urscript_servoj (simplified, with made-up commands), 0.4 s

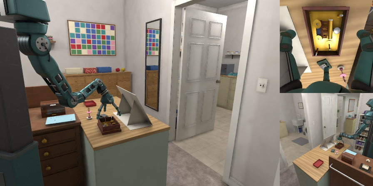R joints 8 22 87 -37 -93 -117, 510 -124 108, -1 0 -100, -20 98 0, 148, tips 0 -93 147, 80 46 148, -80 46 148. Torso joints 813. Base. Camera -525 -694 545, 93 29 -23, 30 -96 1
servoj([0.1325, 0.3888, 1.5202, -0.6520, -1.6292, -2.0445])
rq_move(0)
set_thumb([0.000, -0.093, 0.147])
set_index([0.080, 0.046, 0.148])
set_middle([-0.080, 0.046, 0.148])
set_torso([0.813])
set_base([0.000, 0.000, 0.0000])

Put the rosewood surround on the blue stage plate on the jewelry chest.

servoj([0.1312, 0.3836, 1.5014, -0.6519, -1.6089, -2.0305])
set_base([0.000, 0.000, -0.0003])
